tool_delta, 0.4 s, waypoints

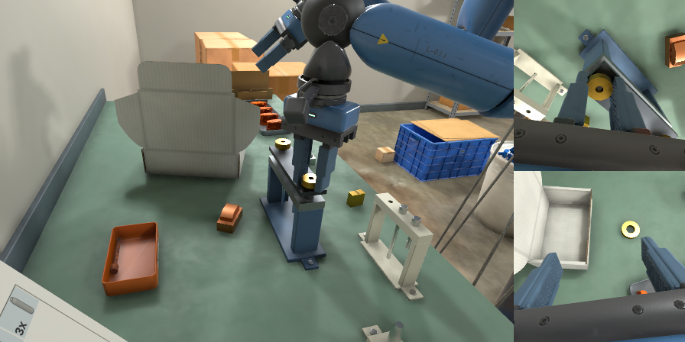R 14 147 839, -72 69 4, -11 -17 98, 94. L 92 251 433, 0 100 0, -76 0 65, 28. Base. Camera 399, 2 49 87, 100 -3 0

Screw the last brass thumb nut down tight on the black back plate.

L500500500500500526472 B500500500
